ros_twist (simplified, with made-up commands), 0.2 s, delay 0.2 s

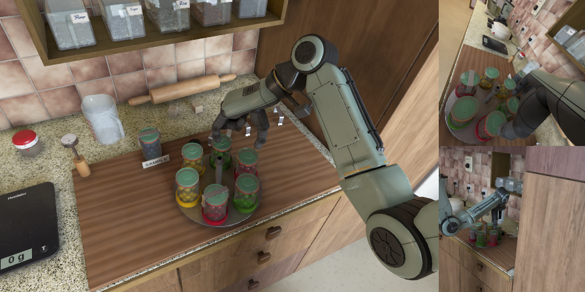R 575 28 156, 0 1 -100, 65 76 0, 54, tips 20 7 148, 20 106 150, 8 53 90, -13 48 80. Base. Camera 185 336 654, 58 -38 -73, -51 -86 4

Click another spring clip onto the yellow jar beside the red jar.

twist: {linear: {x: 0.101, y: -0.130, z: -0.051}, angular: {x: 0.02, y: -0.03, z: -0.68}}
gripper: {position: 0.054}
thumb: {thumb_x: 0.000, thumb_y: 0.000, thumb_z: 0.000}
index: {index_x: 0.000, index_y: 0.000, index_z: 0.000}
middle: {middle_x: 0.000, middle_y: 0.000, middle_z: 0.000}
ring: {ring_x: 0.000, ring_y: 0.000, ring_z: 0.000}
cmd_vel: {linear: {x: 0.000, y: 0.000}, angular: {z: 0.00}}
